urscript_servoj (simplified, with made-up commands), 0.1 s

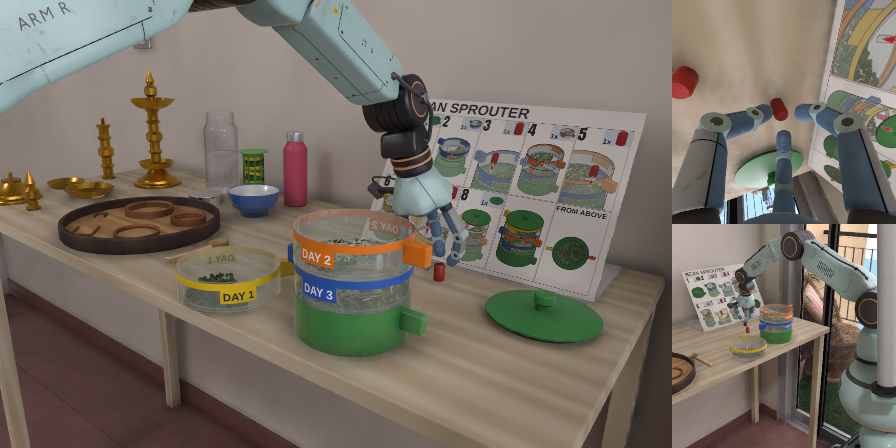R joints 20 52 63 -13 41 42, 641 -291 41, 20 -27 -94, 57 -75 34, 28, tips 0 -22 146, 19 11 146, -19 11 147. Torso joints 279. Base. Camera -176 -416 341, 90 33 -30, 35 -94 2
servoj([0.3491, 0.9129, 1.1022, -0.2235, 0.7203, 0.7293])
rq_move(204)
set_thumb([0.000, -0.022, 0.146])
set_index([0.019, 0.011, 0.146])
set_middle([-0.019, 0.011, 0.147])
set_torso([0.279])
set_base([0.000, 0.000, 0.0000])

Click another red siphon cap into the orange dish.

servoj([0.3486, 0.9312, 1.1034, -0.2289, 0.6998, 0.7362])
set_thumb([0.000, -0.023, 0.146])
set_index([0.020, 0.011, 0.146])
